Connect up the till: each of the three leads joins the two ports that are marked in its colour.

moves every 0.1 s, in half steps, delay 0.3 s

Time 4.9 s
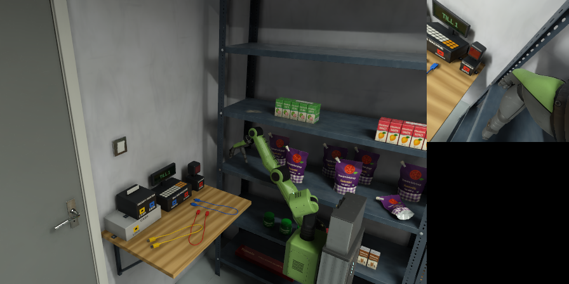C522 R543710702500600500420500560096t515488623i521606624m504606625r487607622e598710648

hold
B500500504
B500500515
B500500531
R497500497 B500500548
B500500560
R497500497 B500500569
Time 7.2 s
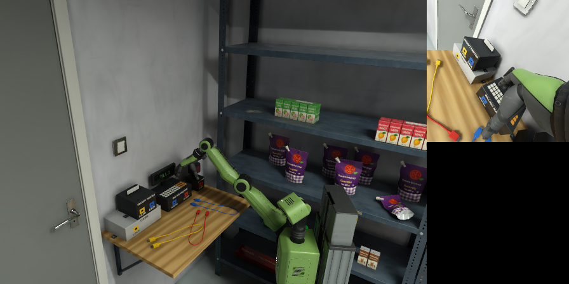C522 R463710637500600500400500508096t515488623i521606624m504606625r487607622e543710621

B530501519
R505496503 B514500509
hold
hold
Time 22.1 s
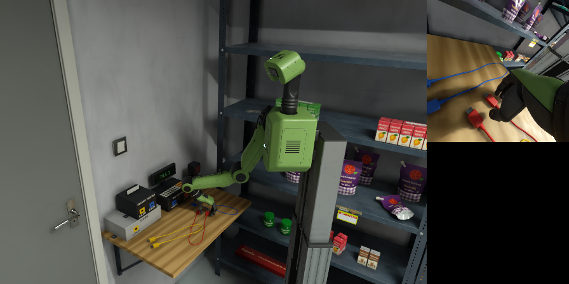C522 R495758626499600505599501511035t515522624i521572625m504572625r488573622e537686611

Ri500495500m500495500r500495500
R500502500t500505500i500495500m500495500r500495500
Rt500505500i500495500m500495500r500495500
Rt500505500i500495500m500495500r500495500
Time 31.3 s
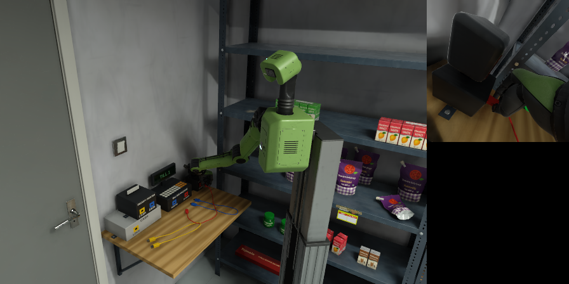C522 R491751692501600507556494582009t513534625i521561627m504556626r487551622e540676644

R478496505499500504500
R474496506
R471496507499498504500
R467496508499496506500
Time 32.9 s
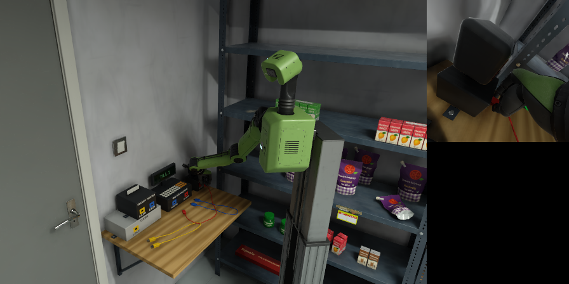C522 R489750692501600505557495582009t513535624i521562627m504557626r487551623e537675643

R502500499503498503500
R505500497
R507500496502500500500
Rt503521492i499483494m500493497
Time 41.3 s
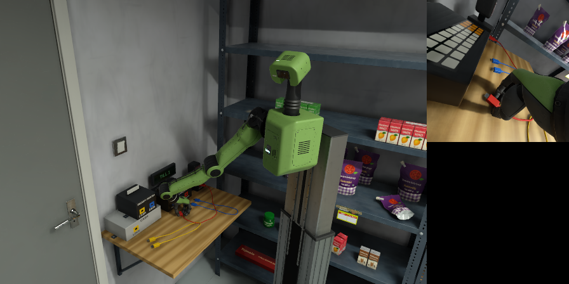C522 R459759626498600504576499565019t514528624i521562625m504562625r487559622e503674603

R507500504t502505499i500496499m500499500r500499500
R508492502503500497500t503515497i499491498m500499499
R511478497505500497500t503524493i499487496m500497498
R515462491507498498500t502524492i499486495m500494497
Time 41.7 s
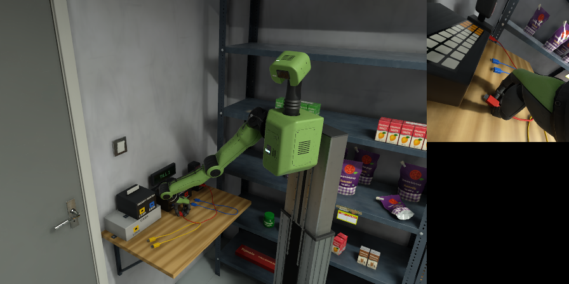C522 R460759626498600504576499565016t514528624i521561625m504557625r487552621e503674603

R523444483509496498500i499484495m500493497r500499500
R530434481508496500500t504522492
R522452487506496500500
R510480494t504522492i499483494m501494498r501498499
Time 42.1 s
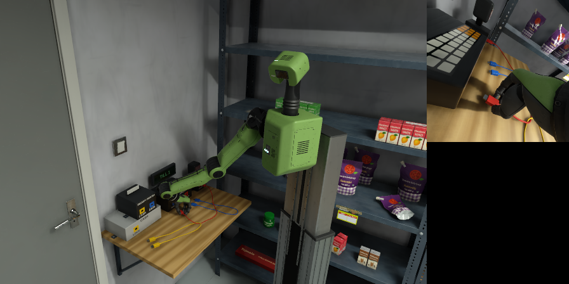C522 R461756625500600507576496565011t513532624i521560626m504557625r487553622e508677605

hold
hold
hold
Rt504523492i499482494m500493497r500497500
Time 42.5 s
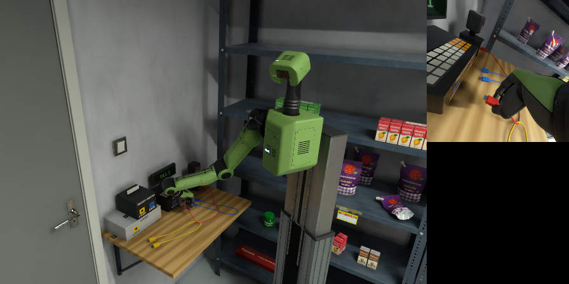C522 R465746623500599511574493567010t513533624i521560626m504556625r487553622e516681609

R515502514504498501500
R538506538508494500500
R560508558513490499500
R570506565513488499500t504525492i500481493r500498499
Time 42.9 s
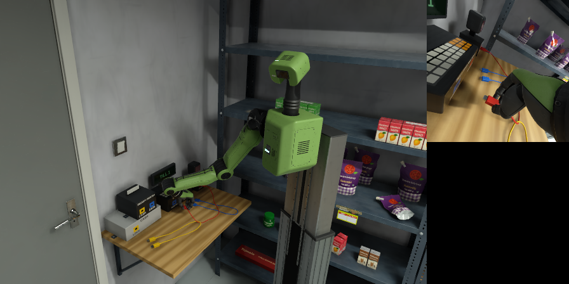C522 R465746623500599511574493567010t513532624i520559627m504555625r487552622e516681609

R573500562513486499500
R574494558513484499500
R557492543511486499500t504526491m501492497r500497499
R530496522
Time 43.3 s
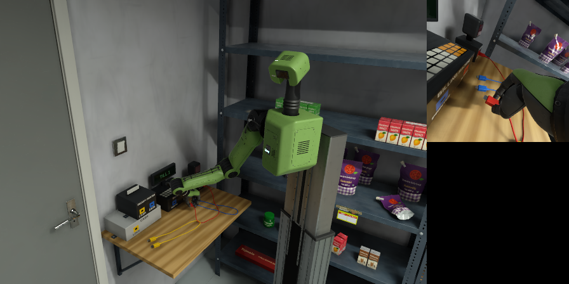C522 R475748633499598518570488570010t513532624i521559627m503555625r487551622e527683618

R507498506
hold
hold
hold
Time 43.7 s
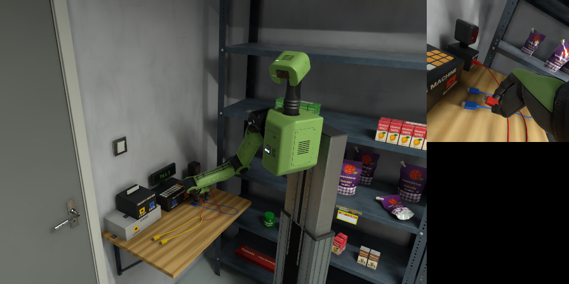C522 R486747642498597524564483575009t513532625i522559627m504554625r487550622e539682628

B500500505
B500500517
B500500533
B500500549
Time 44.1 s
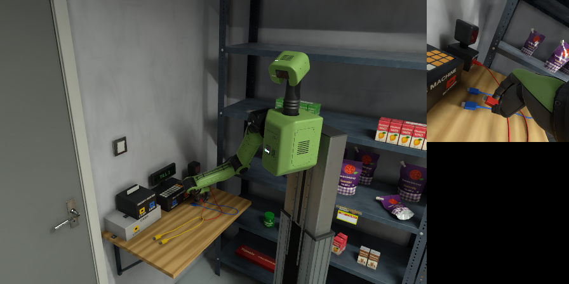C522 R486747642498597524563483575009t513532625i522559627m504554626r487550622e539682628

R499500496 B500500561
B500500570
B500500575
R500500498500498500500 B500500576
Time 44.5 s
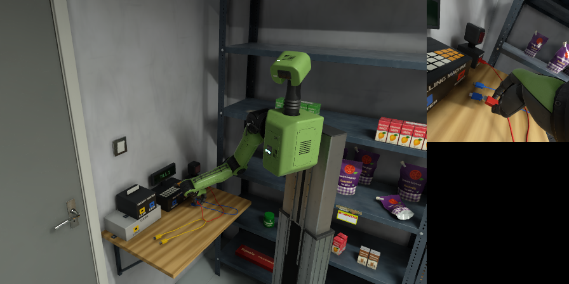C522 R482747636496597524559483579009t513532625i522559627m504554626r487550622e533682623

B500500573
R500500500 B500500566
B500500556
B500500543
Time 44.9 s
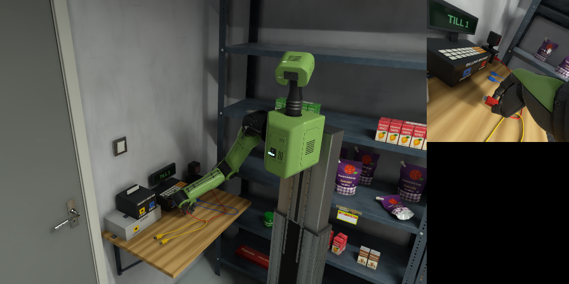C522 R467747609491597522539483590009t513532625i522559627m504554626r487550622e521683610

B500500528
B500500512
R501500502
hold
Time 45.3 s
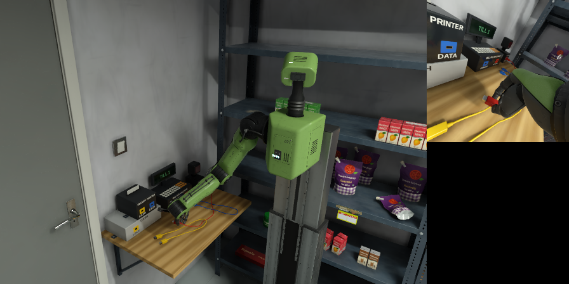C522 R460747588488597520523483596009t513532625i522559627m504554626r487550622e513682598

hold
hold
R500500498500502500500
hold
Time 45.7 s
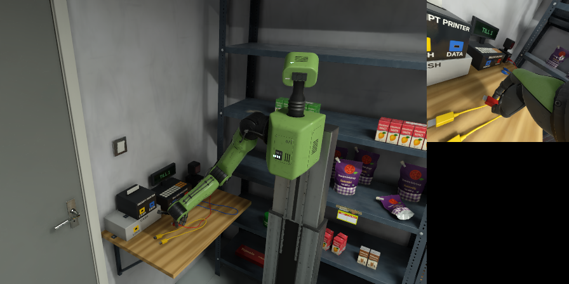C522 R459747585487597520521483596009t513532625i522559627m504554626r487550622e512682597

R500500500
hold
hold
hold
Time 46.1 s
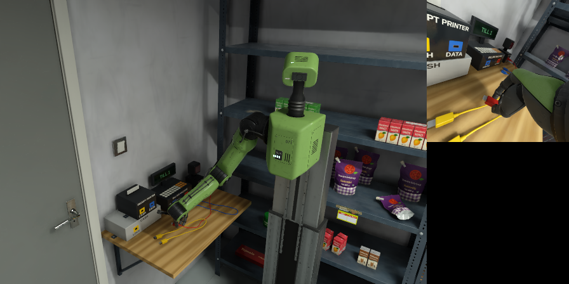C522 R459747585487597521522483596009t513532625i522559627m504554626r487550622e512682596

R497494514498486500500
R492488525498472501500
R492482531498466501500
R496482524498466500500
R500482516499464498500
R501482511499464498500
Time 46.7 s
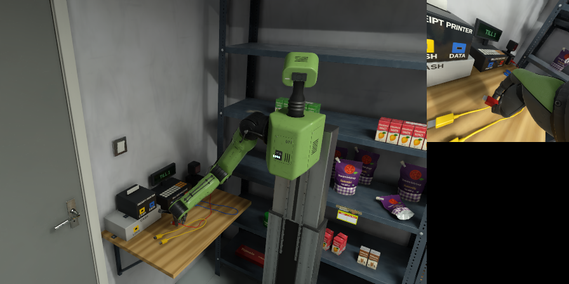C522 R458746587485597518513483598009t513532625i522559627m504554626r487549622e513681601

R504480509499466496500
R505480505499466496500
R508482502499466496500
R511482499500466494500
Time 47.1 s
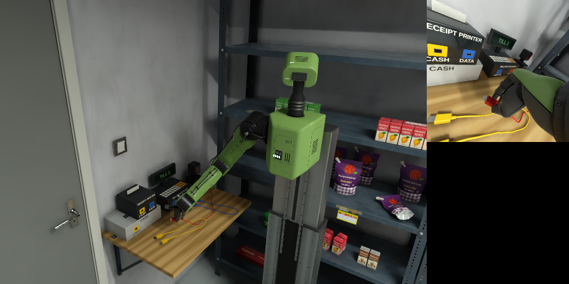C522 R458742591482598513488485598009t513532625i522559627m504554626r487549622e515676613

R516482496500466494500
R518482492500466494500
R521482491500466494500
R521484489500468492500
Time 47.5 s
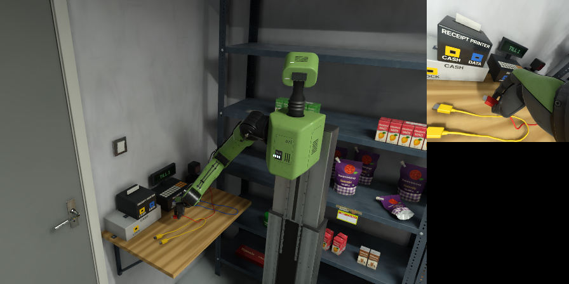C522 R459738592483598508465486592009t513532625i522559627m504554626r487549622e516670621

R517490492500480494500
R507498496499492498500
hold
hold
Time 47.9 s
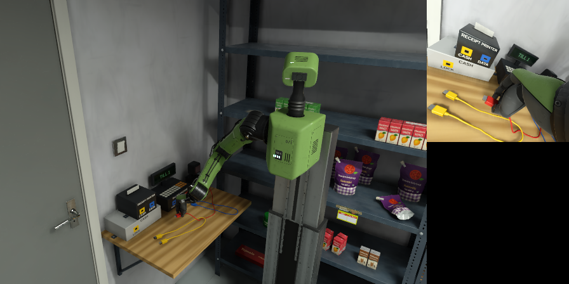C522 R463734590487599504443489581009t513532625i522559627m504554626r487549622e516663628

hold
R500508500e500510500
R500524500e500524500
R500540500e502540499
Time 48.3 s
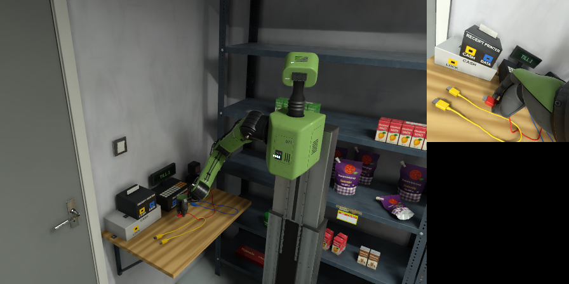C522 R464734589488599503440490579009t513532625i522559627m504554626r487549622e516662629

R500554498e503550497
R500556498e503552497
R502552499e502550499
R502546500e500546500
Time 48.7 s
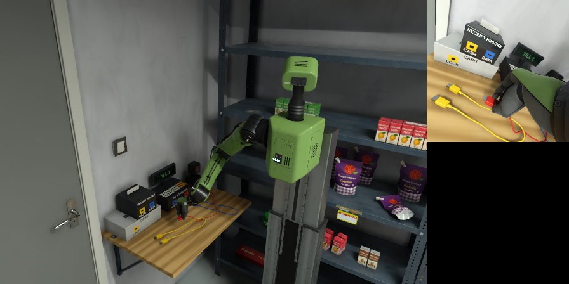C522 R464740590488599503440490579009t513532625i522559627m504554626r487549622e516666629

R502546500e500546500
R500540498e498544501
R500528498e498534501
hold
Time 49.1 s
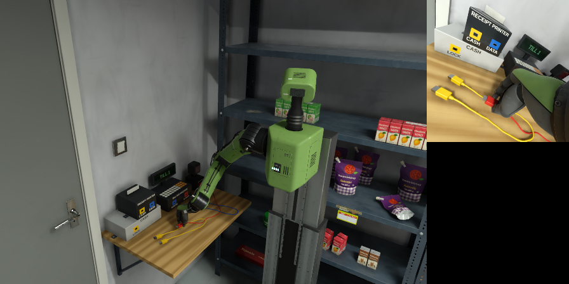C522 R464749590488599503440491579009t513532625i522559627m504554626r487549622e517676629

hold
hold
hold
hold
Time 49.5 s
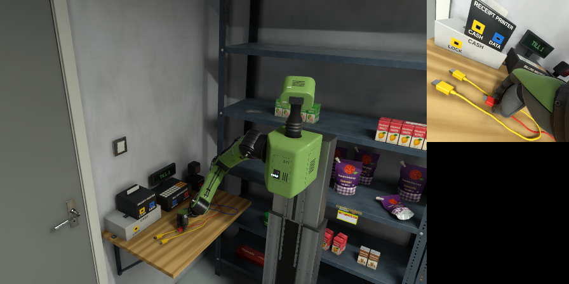C522 R464755589488599503440490579009t513532625i522559627m504554626r487549622e516683629

R502510500499496498500
R504520501499494496500
R506522501499500496500
R507516498499508498500
R516508485499514498500
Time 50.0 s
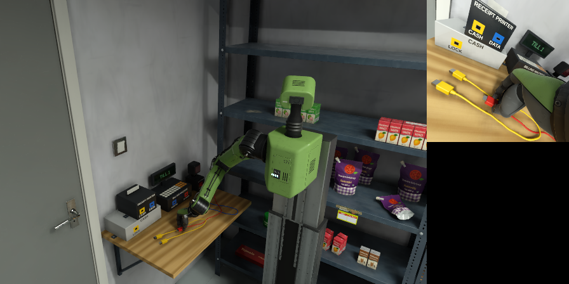C522 R464756589488599503439490579009t513532625i522559627m504554626r487549622e516683629

R527504476497520497500i497480492m501491496r501498500
R535504468495528497500
R540504463495536497500
R541504461497536495500
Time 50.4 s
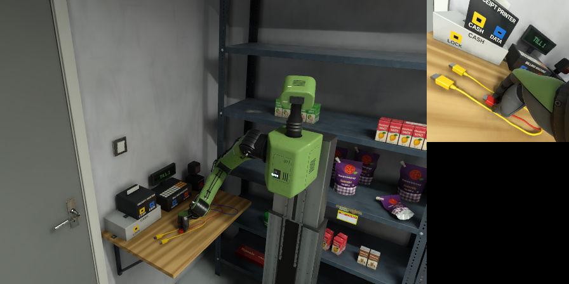C522 R466759589491600502442493581009t514534624i523560627m504555626r487549622e519686627

R538504464497532495500
R530504472497524497500
R521504483497516497500
R506504493498504500500
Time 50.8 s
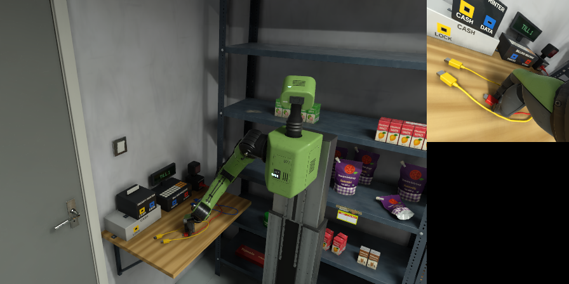C522 R474759582493600501461497592009t515534625i520561627m504554626r487548622e523695620

R493504502500496500500m500492496
R491502504t502517494i500486495m500498498r499505500
Rt501501498i501501498m500510500r499517500
Rt500490499i501513499m500518500r499521501
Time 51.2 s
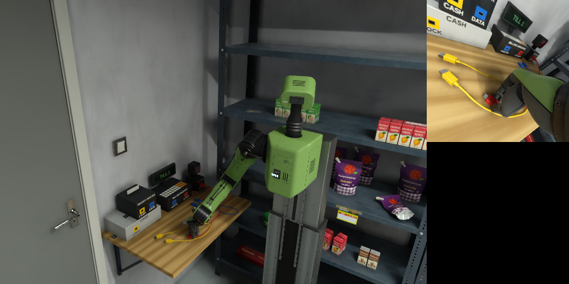C522 R478759578495600500472498596009t515533625i520560627m504554626r487548622e526699615

R498502501t501488500i501512499r500521500
Rt501487501i500511499m500511500r501511499
Rt501490500i500503499m500504499
Rt500492500m500501500
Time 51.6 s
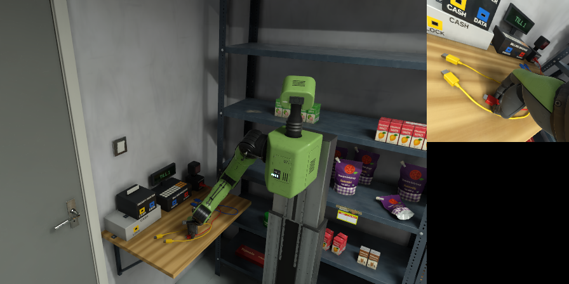C522 R477759578495600500470498595013t514532624i521562626m504558625r487557622e525699616

R498496500500498500500i500499500
R491470502503496505500
R484442506503494511500t500501500
R475426508503490519500t500504500
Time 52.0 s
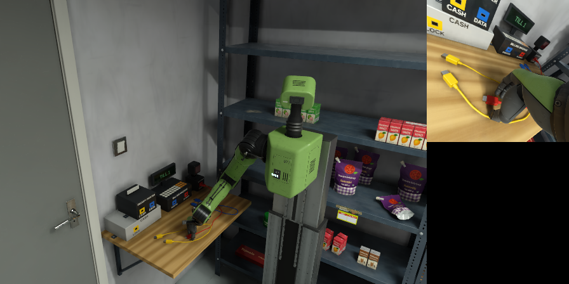C522 R477759578495600500470498595039t515519624i521573625m504573625r487572621e525699616

R469432507501488521500t500505500
R476456504500490515500
hold
hold
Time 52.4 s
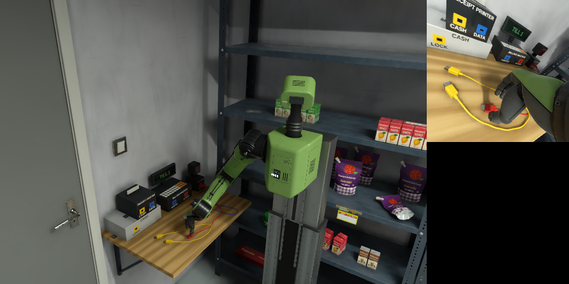C522 R473750579488599501466494594039t515518624i521572625m504572625r487572621e521694620

hold
B501500499
B508500492
B522500479
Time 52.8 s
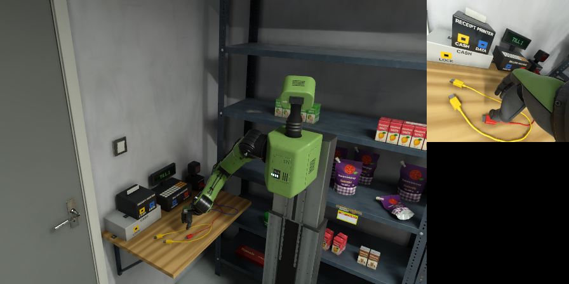C522 R470744580481598501462492592036t515522624i521572625m504572625r487573621e518690623

R499500498 B538499464
R497502495 B551498453
B559497446
B560497445
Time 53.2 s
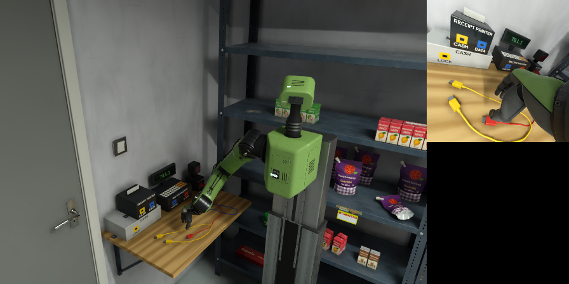C522 R469744580481598501464492593036t515522624i521572625m504572625r487573621e517690622

B556497448
B547498457
B534499469
B518500485
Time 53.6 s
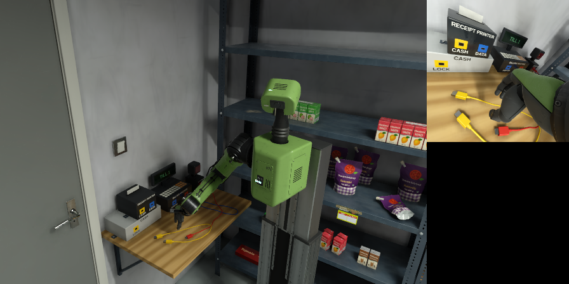C522 R458744580482598504478492597036t515522624i521572625m504572625r487573621e512690615

R502498500
hold
hold
hold
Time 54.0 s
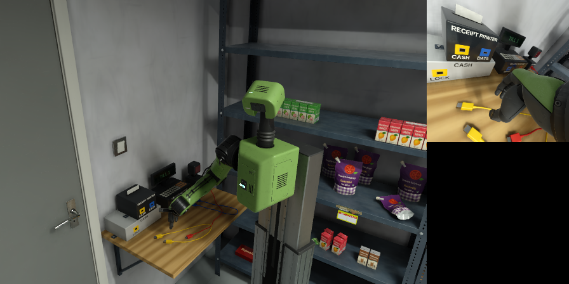C522 R451744581483598506487492599036t515522624i521572625m504572625r487573621e508690611

hold
R492502500501484496500
R485502502502470492500
R483506504502462492500
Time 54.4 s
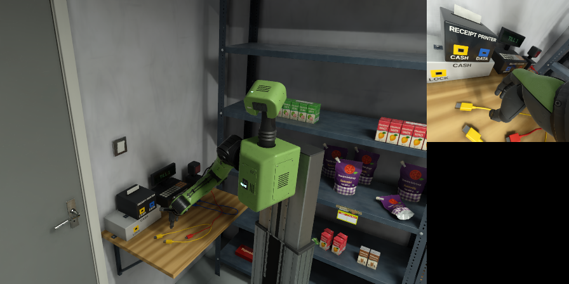C522 R451744582482598506487492599036t515522624i521572625m504572625r487573621e508690611

R481510501502462492500
R483516502502466492500
R485518502501474494500
R493514502499486496500
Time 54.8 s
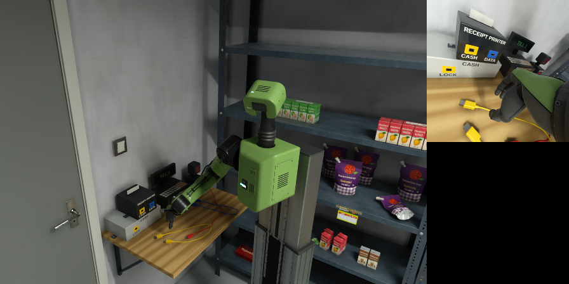C522 R449745582485599504471492595036t515522624i521572625m504572625r487573621e507687614

hold
hold
R499498498500500500500
hold
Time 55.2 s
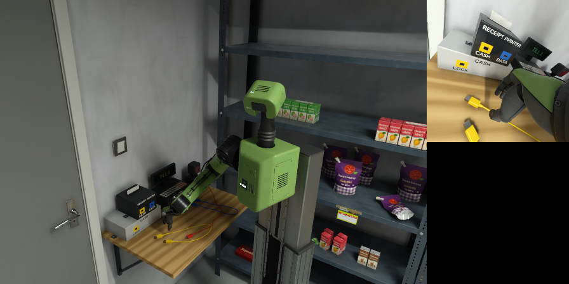C522 R446748582489599502453493588036t515522624i521572625m504572625r487573621e507684616

R500500500
R498502500
R482512491498500500500
R465526483497500497500
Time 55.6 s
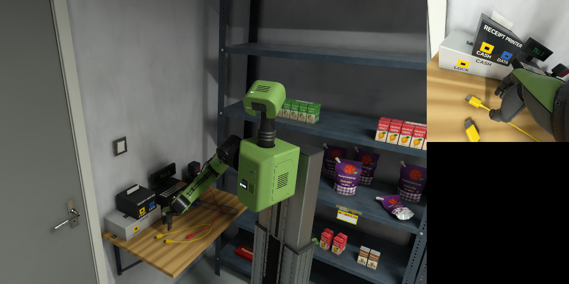C522 R446748582489599502453493588036t515522624i521572625m504572625r487573621e507684616

R462540480495500495500
R469546484493500494500
R480538491
R490528498496500499500t500503500i500497500m500495500r500496500
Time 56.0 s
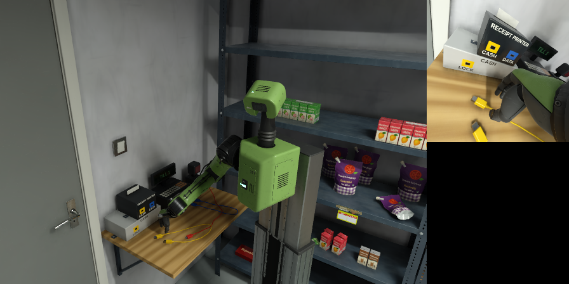C522 R442752580491600501453495588036t515522624i521572625m504572625r487573621e506687613

R498516500498500500500t500504500i500496500r500495500
R500512500498500500500i500496500m500495500
Rt500503500i500496500m500495500r500495500
Rt500503500i500496500r500495500
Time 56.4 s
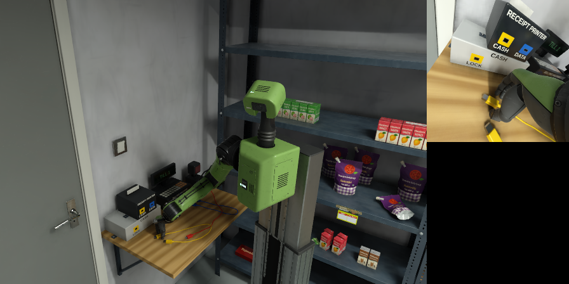C522 R438758578493600497453499588035t515522624i521572625m504571626r487572621e506693607

Rt500503500i500496500m500495500
Rt500504500i500496500m500495500r500495500
Rt500504500i500496500r500495500
Rt500504500i500496500m500496500r500495500
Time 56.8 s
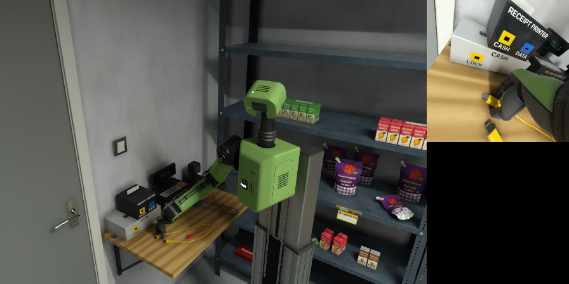C522 R438759578494600497453500588024t515527624i521566625m504565625r487564621e506693607

Rt500504500i500496500m500496500r500495500
R500502498t500504500i500496500m500496501r500495500
R500496500500500500500t500499500m500496501r500495500
R500488500502500500500t500504499m500501500r500499500
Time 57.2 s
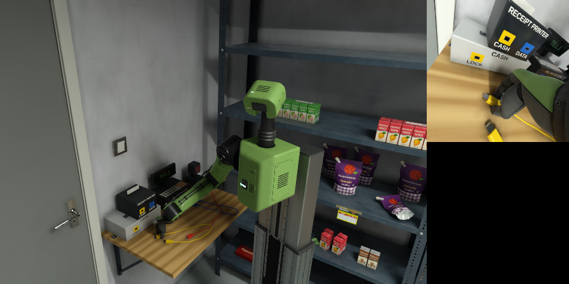C522 R438759578494600497453500588015t515531624i521561625m504560625r487559621e506693607

R500478500503500503500t501513496i500494498m500499499
R502464499503500503500t502522492i499491496m501497497
R502446499507500506500t501517495r500499500
R502434499509500506500m500495498
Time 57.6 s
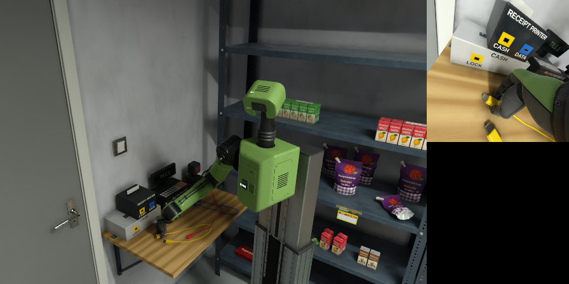C522 R438759578494600497453499588013t515530625i521559626m504558626r487554622e506693607

R500452498i500490497
Rt502517494i500489496
R500498500500500500500t501515495i500490497
R500500500
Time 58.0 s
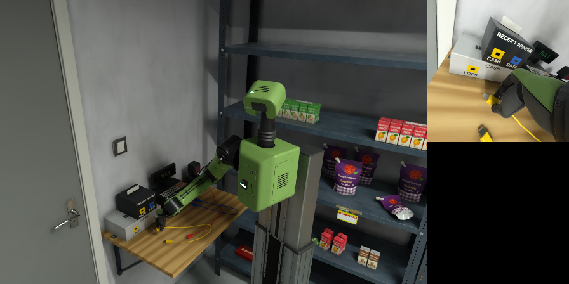C522 R438747578489599502453493588010t515534624i520560625m504559625r487555622e503689610

R500498500
R500490500e500490500
R500474500e500474500
R500456500e500458500
R500446500e498452501
